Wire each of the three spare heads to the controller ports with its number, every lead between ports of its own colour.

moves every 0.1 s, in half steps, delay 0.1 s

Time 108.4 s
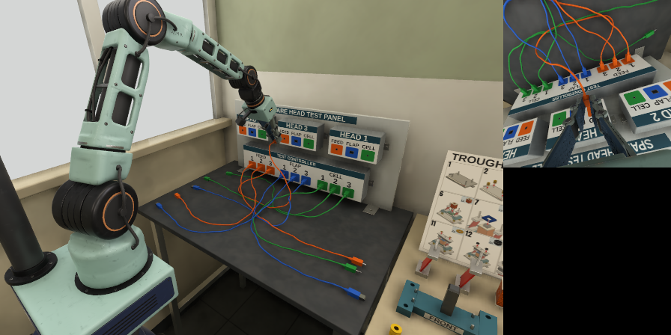C524 R522580498538582543425500566013e445489404

R507508512
hold
hold
hold
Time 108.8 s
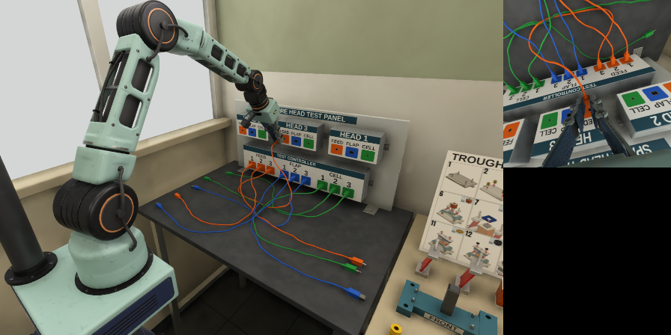C524 R523583502535582545422499562013e449491406

R507498506
R513496510499500498500
R510498509
R507498508
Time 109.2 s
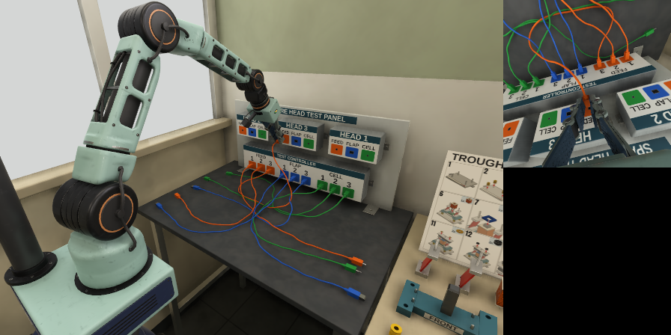C524 R525582503536582545422500563013e449492407

R508500510
R510502513
R510500513
R512500514
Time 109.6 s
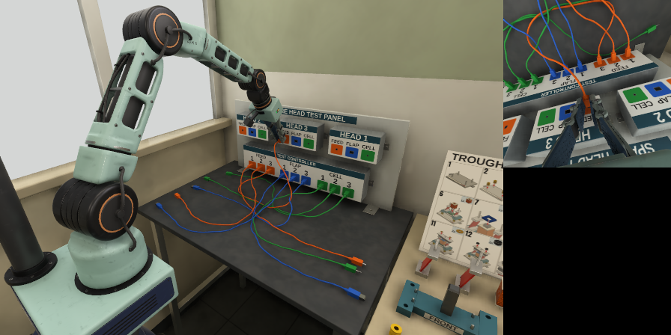C524 R526582505536582545422500563013e450494409

R516500519
R520500522
R517500521
hold
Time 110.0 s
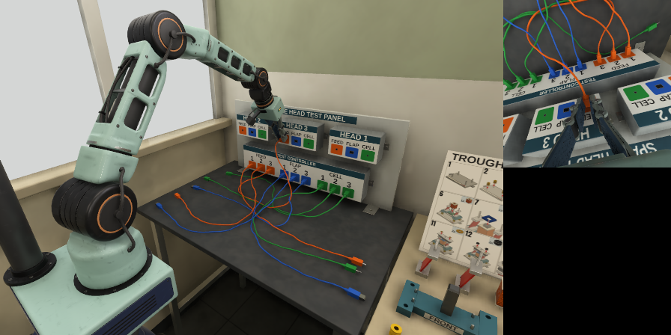C524 R527582506535583544422500562013e452495411

R508500510
R500500500
R499500496
hold
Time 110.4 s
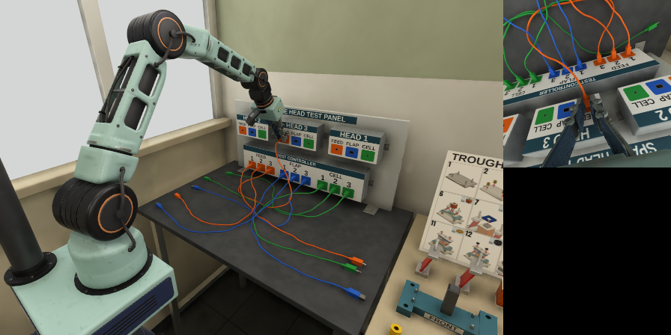C524 R527582506536582545422500562013e451495410

hold
R499500498500502500512
hold
R499500498500500500500
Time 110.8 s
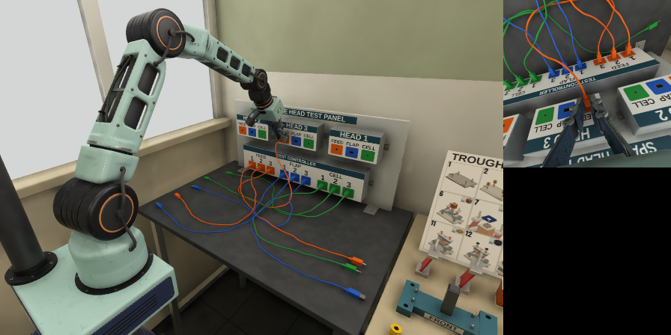C524 R527582506536582545422500563018e451494410

hold
R497498499
R485486489500494500500
R472472479500486500500
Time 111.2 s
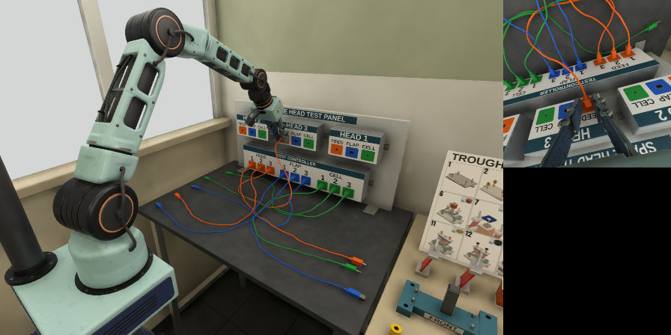C524 R527582506536582545422500562025e451494409

R459460469500474500500
R449460469500466500500
R436470476500464500500
R425486485498464501500
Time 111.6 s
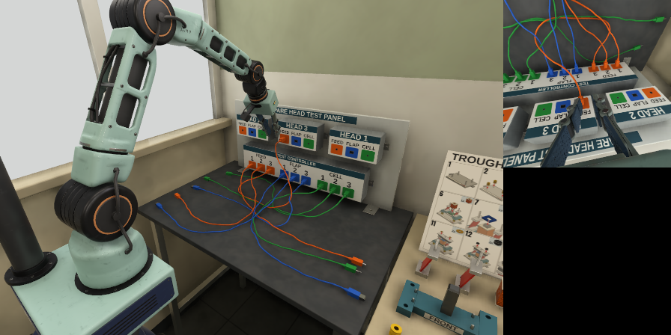C524 R517574499527581552411500545025e450487398

R425510496498464501500
R426528504499462503500
R432538508501462502500
R435542511500464500500
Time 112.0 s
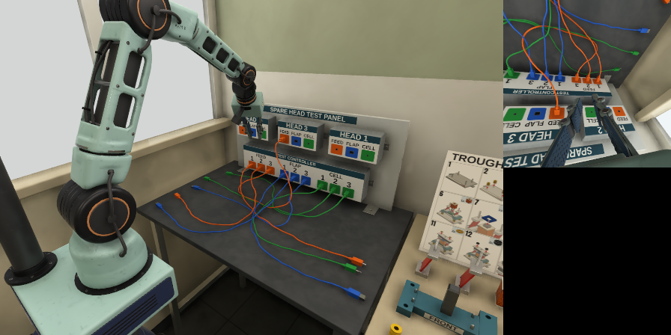C524 R500577499511582557402500518025e450485391

R436544513500464500500
R435546511499462503500e525514514
R437546510499464503500e526516517
R435546511500464500500
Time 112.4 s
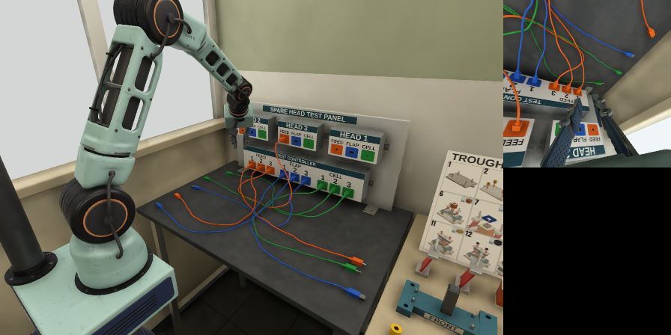C524 R486587502495582557400500490025e455487392

R438546512500464500500
R438546512500462500500
R438546512500464500500
R437546510500464500500
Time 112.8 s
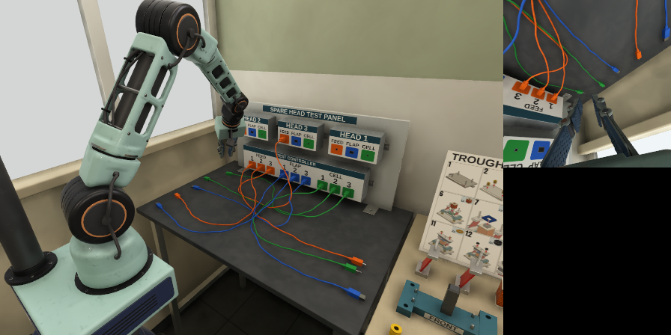C524 R472597504479582553407501463025e462491396

R435546511501464502500
R435546511501464502500
R437546510500462500500
R437546510500462500500
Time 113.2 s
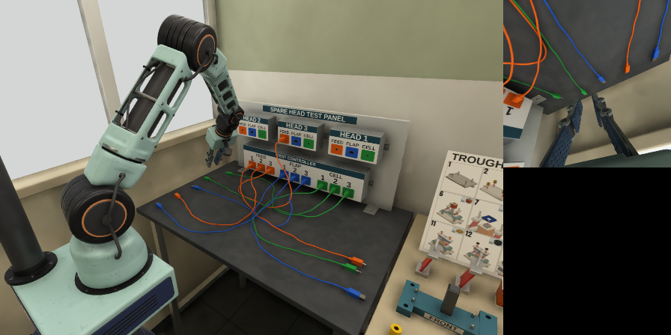C524 R458608507465582546421500439025e468499403

R439550510500464500500
R445550509500466500500
R457548506500470500500
R472544505500476500500
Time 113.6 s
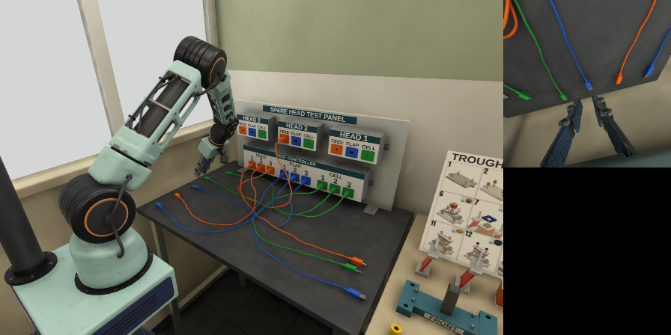C524 R445619509454582534440500420025e472508413

R482536503500484500500
R490528502500492500500
R496514500500496500500
hold
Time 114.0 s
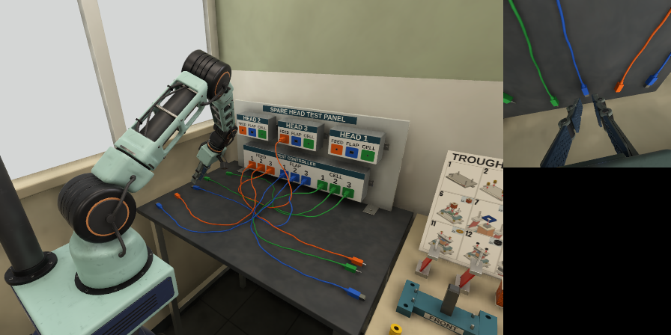C524 R442626510451582529449500414025e474516419

R500500500
hold
R500502500
R499516503
R495532504503500501500
R496536506
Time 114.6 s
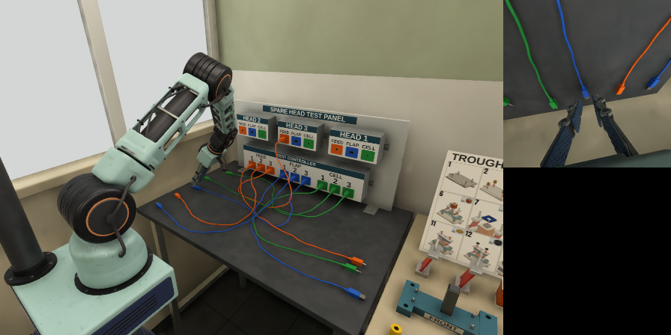C524 R442629510451582529450500414025e474517420

R497532503
R497524503
R499518503
R501508502
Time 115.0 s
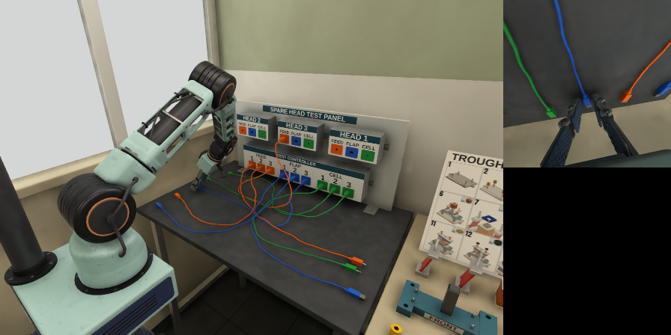C524 R441635511450582529450500414025e476522422

hold
R501506502499500498490
R501508502499500498490
R501508502500500500490
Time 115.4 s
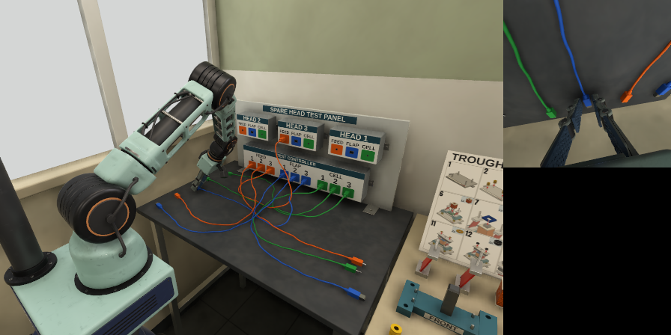C524 R441635511450582529450500413022e476522422

R501508502500500500483
hold
hold
hold
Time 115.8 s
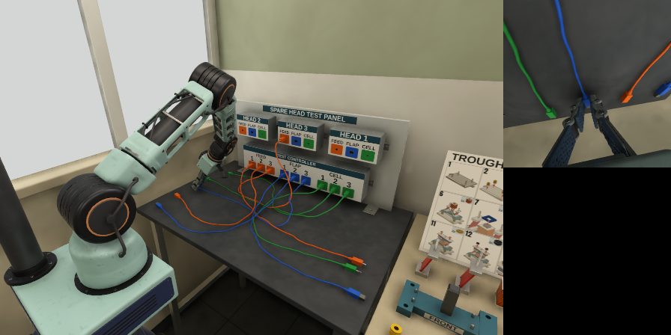C524 R441635511450582529450500413013e476523423

hold
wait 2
R502482499500508500500
R506454498500516500500
R509424496500524500500
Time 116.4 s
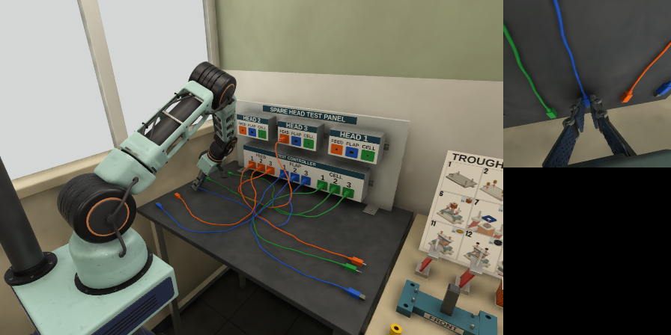C524 R441634511451582530448500415013e476521422

R516414496499532498500
R531416492500536500500e462422449
R550426484498536501500e469432446
R563436479498536501500e478444444
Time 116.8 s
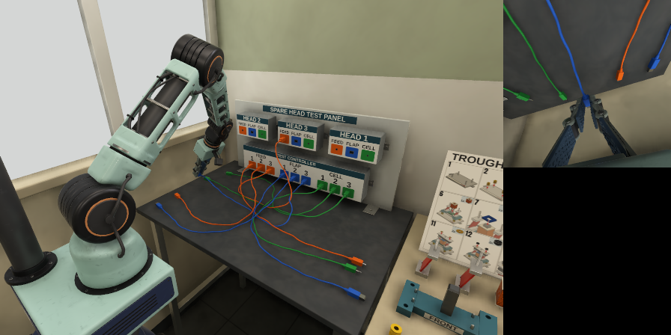C524 R445617510459582541430501429013e470506412

R569444479500536500500e479452448
R573446477500536500500e475458450
R575448476500536500500e472462453
R573448477500536500500e468464459
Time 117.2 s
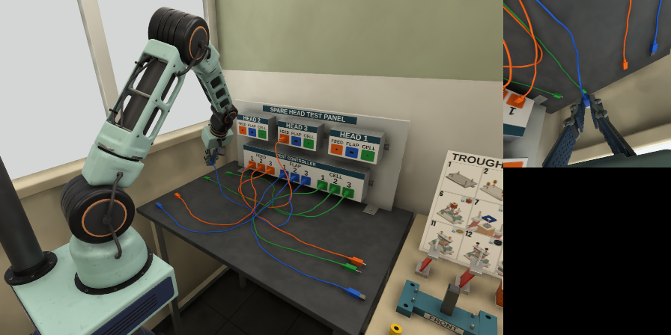C524 R460603505472582551413501451013e464494400

R573448479500536500500
R575448476498536501500
R575450476498536501500
R575448476500536500500
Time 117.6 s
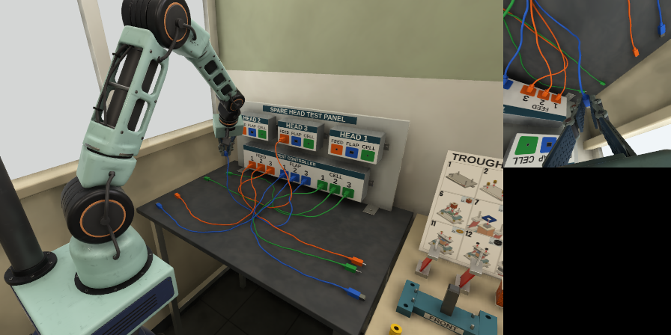C524 R476591500486581556403500477013e458487391

R575448476499536498500
R576450476499538498500
R577454477500538500500
R581462476500536500500
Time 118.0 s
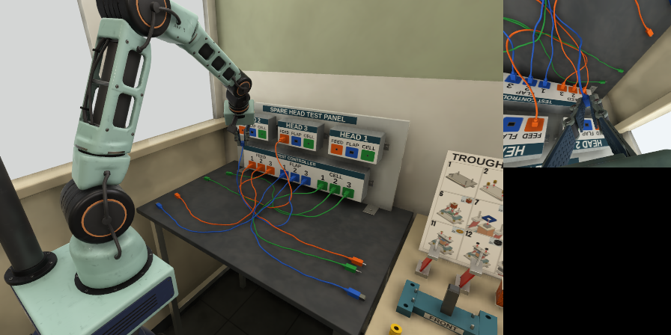C524 R493580494503582558400500505013e450483386

R585470474500536500500
R588482477500536500500
R590494483499536498500
R589516496499536498500
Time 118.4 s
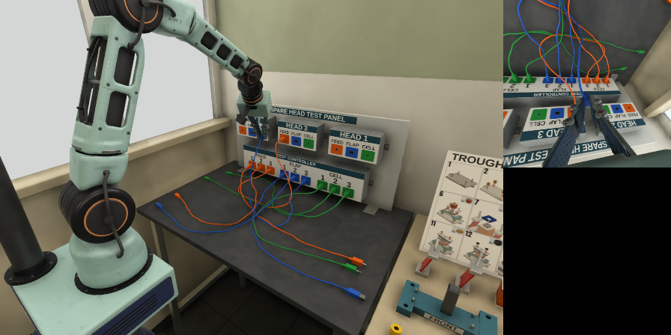C524 R511573488518582555405499532013e449482385

R582532512500536500500
R567536522502532499500
R547532526501526497500
R531526524499518498500
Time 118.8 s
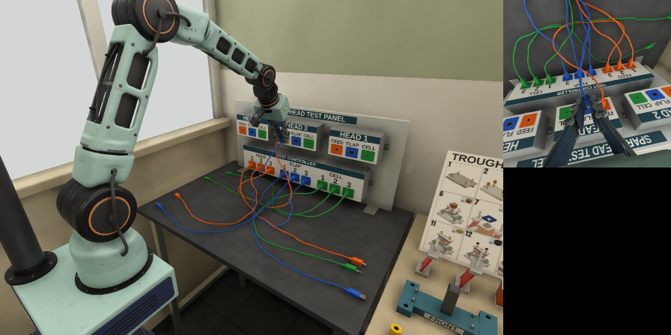C524 R529578490531582548417499556013e453487395

R519520520499510498500
R511510511
R503502501
hold
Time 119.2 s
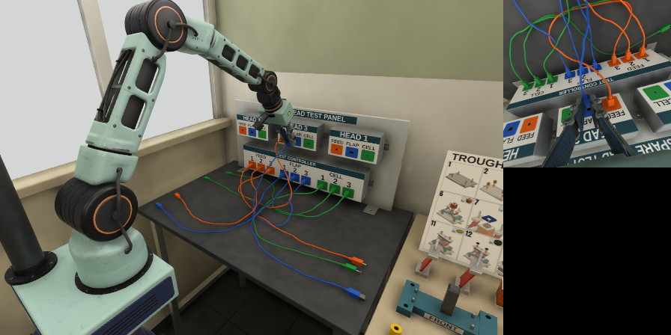C524 R534582494537582545422500563013e454491402

hold
R504500505
R508498510501500502500
R510500513
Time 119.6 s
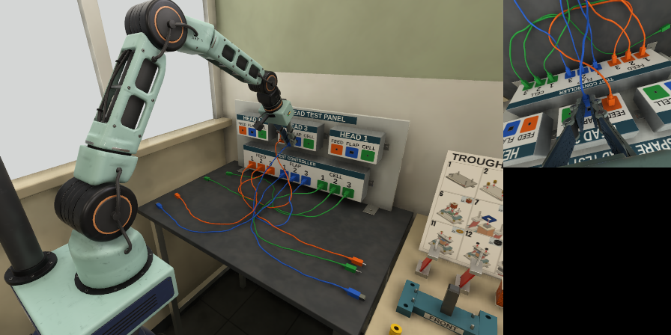C524 R535582494537581545422500563013e455491402

R510500515
R513500516
R514500518
R517502521
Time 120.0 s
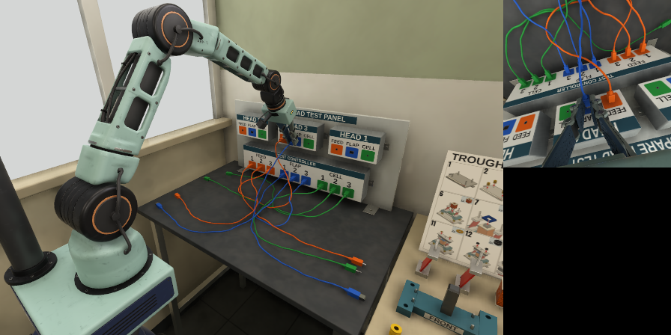C524 R537582497536582545422499563013e457493404

R518502523
R519502525
hold
R506502509
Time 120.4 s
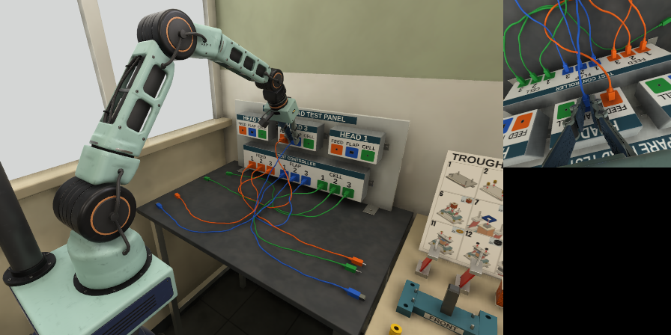C524 R538582498535583544422499563013e458495406

R497502499
R496500495
hold
R497500497
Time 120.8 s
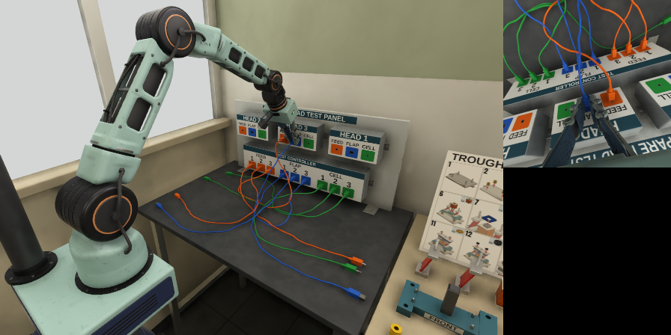C524 R538582498536581546422499563013e457494405

hold
R499500498500500500500
hold
hold
hold
R500500500
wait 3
R500500500500500500510
hold
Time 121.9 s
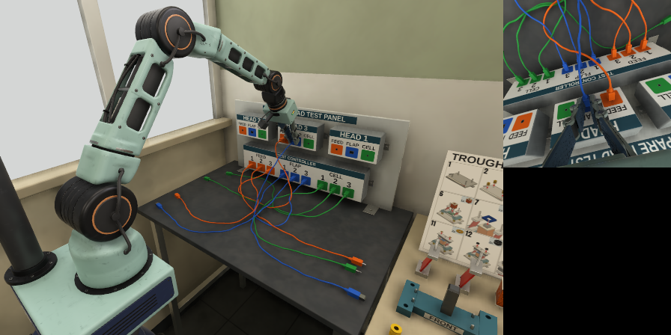C524 R538582498536581546422499563013e457494405

hold
hold
hold
R493490488498504501500
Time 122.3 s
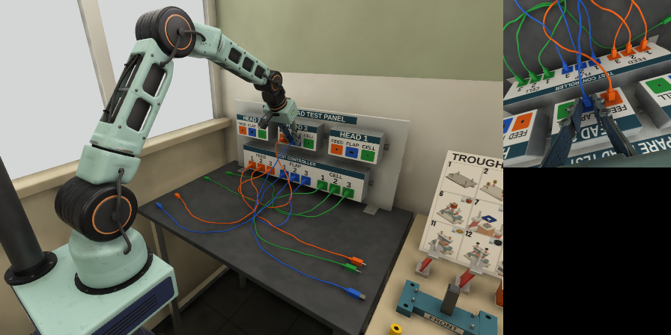C524 R538582498536581546422499563023e457494405

R483474468498510501500
R476460447500520500500
R479454431500528500500
R491468419498534501500
